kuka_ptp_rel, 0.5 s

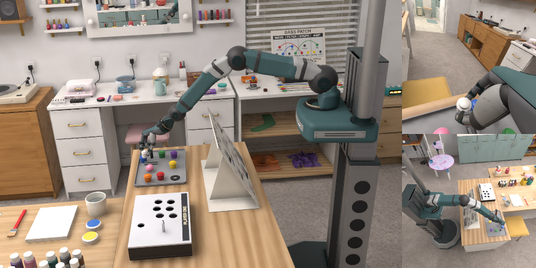R joints 4 69 69 -3 40, 809 -22 79, 26 37 -89, 82 -58 0, 12, tips 15 28 124, 15 65 125, 7 44 64. Torso joints 726. Base. Camera 365 1611 899, 11 -91 -41, -99 -9 -5

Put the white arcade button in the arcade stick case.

PTP_REL {A1 -3.25, A2 -1.77, A3 2.58, A4 -0.21, A5 0.52}
GRIP(0.0)
